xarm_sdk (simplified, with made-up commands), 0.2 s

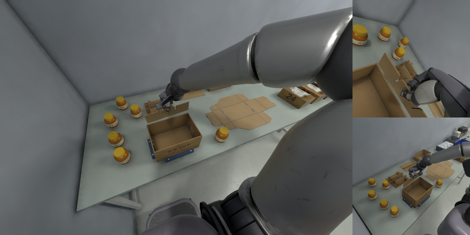R 475 -99 987, -6 -2 -100, 96 26 -6, 0, tips 17 32 105, 18 44 104, 3 42 102, -8 34 56. Base. Camera 123 -25 1355, 62 -20 -76, -31 -95 0
arm.set_servo_cartesian([475.3, -98.7, 986.5, -176.4, -0.1, 105.2])
arm.set_gripper_position(0)
arm.move_thumb(16.5, 32.3, 104.8)
arm.move_index(17.6, 44.0, 103.9)
arm.move_middle(3.4, 41.7, 102.1)
arm.move_ring(-8.3, 33.9, 55.5)
base.move(0.0, 0.0, 0.0)

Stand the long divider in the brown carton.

arm.set_servo_cartesian([437.9, -99.9, 985.2, -175.1, -0.3, 106.5])
arm.set_gripper_position(4)
arm.move_thumb(16.2, 39.9, 102.5)
arm.move_index(17.3, 39.2, 101.9)
arm.move_middle(3.7, 39.6, 100.7)
arm.move_ring(-8.6, 34.0, 55.1)
